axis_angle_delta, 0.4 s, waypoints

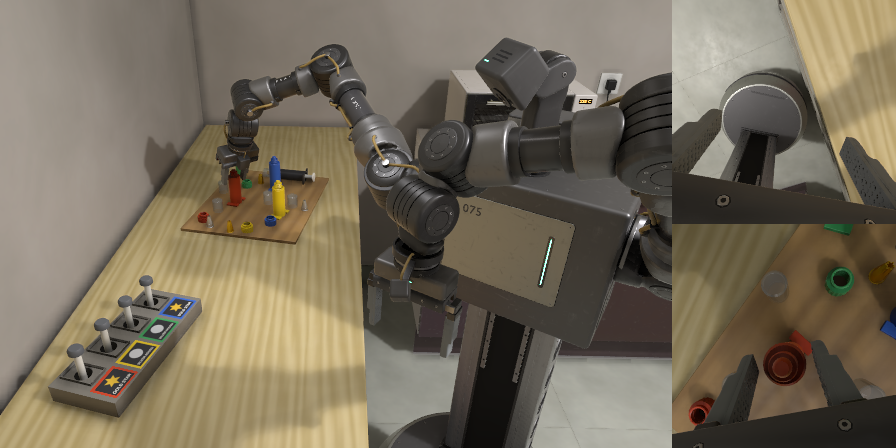R -37 -849 92, -12 -39 -91, -95 31 0, 50. L 384 -45 214, 0 0 -100, 0 -100 0, 110. Base. Camera 949 213 742, -71 -50 -49, -58 81 1

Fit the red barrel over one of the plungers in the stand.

right position: -0.1 0.1 -0.4; rotation: 0.39 0.04 0.92 0.3
left position: 0.0 0.1 0.0
base: 0.0 0.0 0.0
